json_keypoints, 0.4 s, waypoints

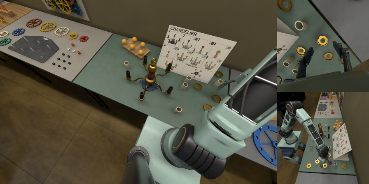R 457 -231 100, 0 1 -100, -47 -88 -1, 82. Base. Camera -24 161 683, 40 18 -90, 42 -91 0
{"arm": {"points": [457.1, -232.3, 220.4, 481.1, -186.4, 100.7, 432.7, -276.4, 100.1]}, "base": [0.0, 0.0, 0.000]}

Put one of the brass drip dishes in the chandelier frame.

{"arm": {"points": [460.2, -233.7, 147.5, 483.0, -187.4, 27.8, 437.2, -278.7, 27.3]}, "base": [-0.1, 0.2, 0.000]}
